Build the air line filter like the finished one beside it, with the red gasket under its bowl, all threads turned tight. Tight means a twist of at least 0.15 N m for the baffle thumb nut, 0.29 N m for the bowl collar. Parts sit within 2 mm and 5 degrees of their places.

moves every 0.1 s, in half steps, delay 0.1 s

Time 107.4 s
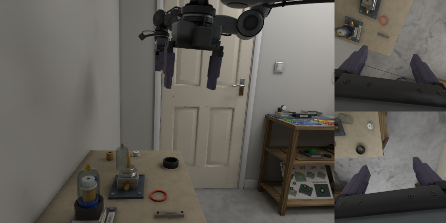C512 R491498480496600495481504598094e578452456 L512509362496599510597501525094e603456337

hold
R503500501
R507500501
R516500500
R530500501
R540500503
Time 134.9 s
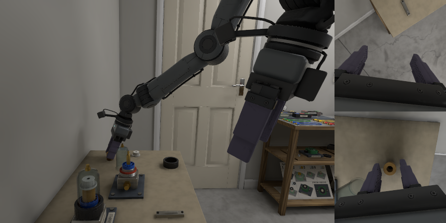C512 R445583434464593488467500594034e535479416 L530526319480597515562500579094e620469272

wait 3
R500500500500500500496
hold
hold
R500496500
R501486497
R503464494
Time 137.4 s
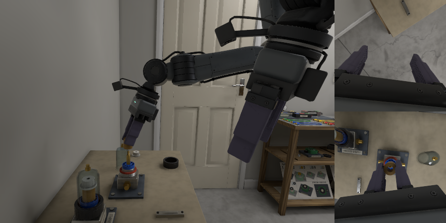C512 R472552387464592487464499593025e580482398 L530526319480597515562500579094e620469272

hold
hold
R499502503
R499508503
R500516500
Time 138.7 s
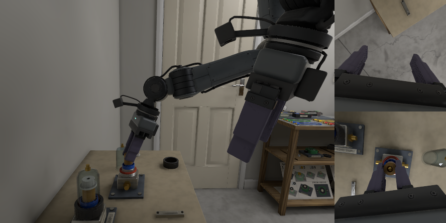C512 R472564387464592487464500593025e577483397 L530526319480597515562500579094e620469272

hold
R500502500502500499515
hold
hold
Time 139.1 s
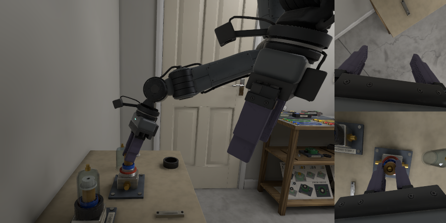C512 R472564387464593487464499593025e577483397 L530526319480597515562500579094e620469272

hold
hold
hold
hold
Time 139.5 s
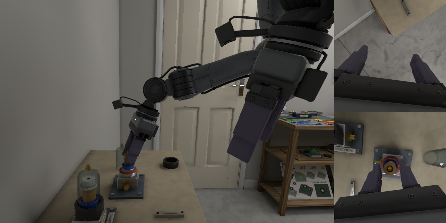C512 R472564387464593487464499593040e577483397 L530526319480597515562500579094e620469272

hold
R500494500500500500511
R500486500500498500500
R501472502499494498500
R501460506502484495500
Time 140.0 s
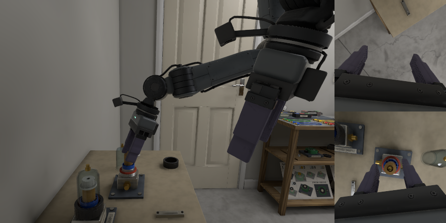C512 R472562387465593487463499593051e578483397 L530526319480597515562500579094e620469272

R503466519508460489500
R504478532513434482500
R504492541520418475500
R503500546528410476500
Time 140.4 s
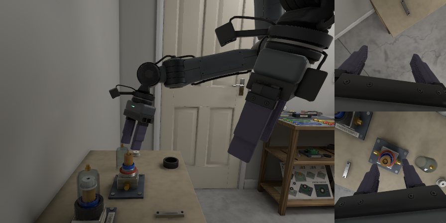C512 R473556393485598485425499567051e570484403 L530526319480597515562500579094e620469272

R501504552529406482500
R502506554525404488500
R500508553516402496500e463498553
R497506548506400499500e469496542
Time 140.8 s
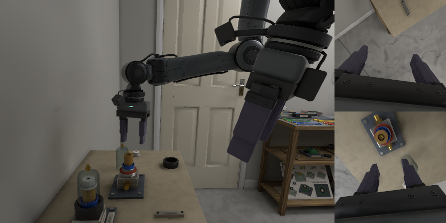C512 R473557405499600499400499497051e560485417 L530526319480597515562500579094e620469272

R495506549502400499500e470496537
R497508548500400500500e470494542
R497506548498400501500e468490550
R497506548500400500500e466484558
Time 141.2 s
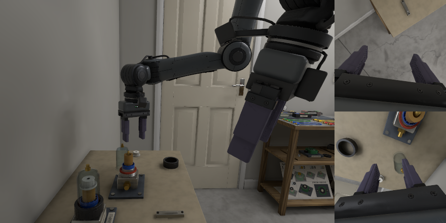C512 R473558414500600500424500435051e555484424 L530526319480597515562500579094e620470272

R494506547500398500500e464478568
R497508548499398498500e465472572
R498510549499400498500
R497516548500400500500
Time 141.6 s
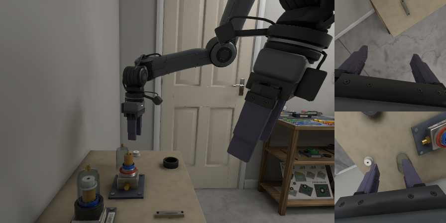C512 R472560425500600500493500400051e548479439 L530526319480597515562500579094e620469272

R497530548499400498500
R497544548501400497500
R495552549502400499500
R496558546500400500500
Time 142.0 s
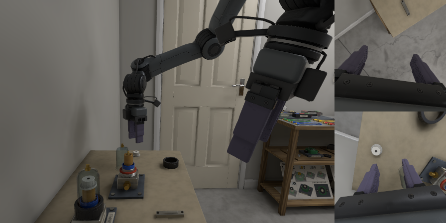C512 R471568436501600501565500424051e540471452 L530526319480597515562500579094e620469272

R495554541498410501500
R495546537496424502500
R496532523496450502500
R499516510499478503500
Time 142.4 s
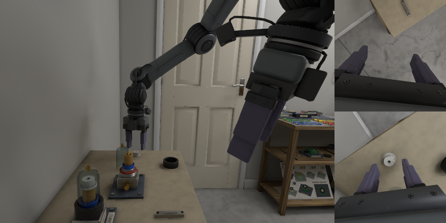C512 R470579445501600500598499478051e532466455 L530526319480597515562500579094e620469272

hold
R502502499500498500500
hold
hold
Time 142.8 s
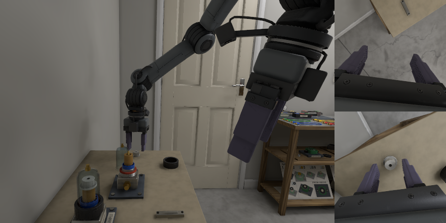C512 R470580446500600500599500484051e530466454 L530526319480597515562500579094e620469272

R501504497
R501510497
R499518498500502500500
R499524498502502499468
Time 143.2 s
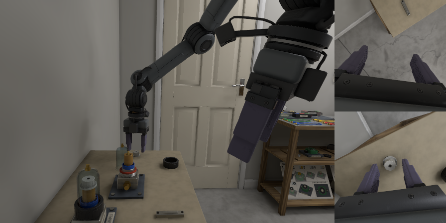C512 R470582445500600499599500484051e530466453 L530526319480597515562500579094e620469272

R499518498
R500508500
R501502502
hold
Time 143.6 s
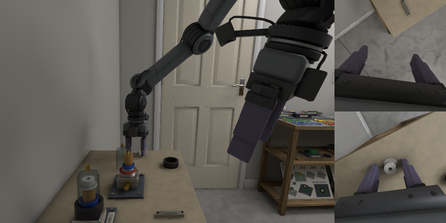C512 R470585445500600500599500483051e528467450 L530526319480597515562500579094e620469272

hold
hold
hold
hold
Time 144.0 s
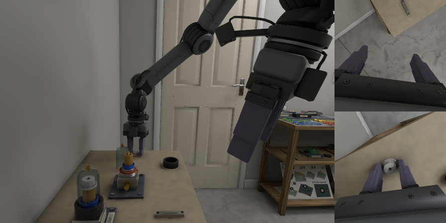C512 R470585445500600500599500483029e528467450 L530526319480597515562500579094e620469272

hold
hold
R500496500500500500493
R499488498500498500500
R500468491500490500504
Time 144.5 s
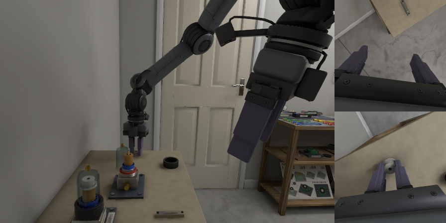C512 R470584445500600500599500483024e528467450 L530526319480597515562500579094e620469272

R501450481500480500500
R502436467500464500500
R502430451499450498500
R504430441499442498500
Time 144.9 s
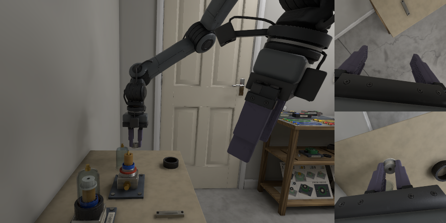C512 R470572439500600501600500505024e532464457 L530526320480597515562500579094e620469272

R503436435500438500500
R502450430499430498500
R502464426499424498500
R502474421500422500500
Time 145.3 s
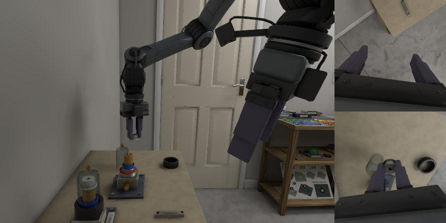C512 R471559422500600500580500560024e528461460 L530526319480597515562500579094e620469272

R504482420500422500500
R504486420499422498500
R502486421500422500500
R504486420498420501500
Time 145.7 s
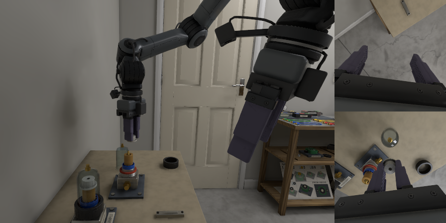C512 R472555407500600500538499592024e523460456 L530526319480597515562500579094e620469272

R505490422497422499500
R502494430500430500500
R502500442500442500500
R503504464500464500500
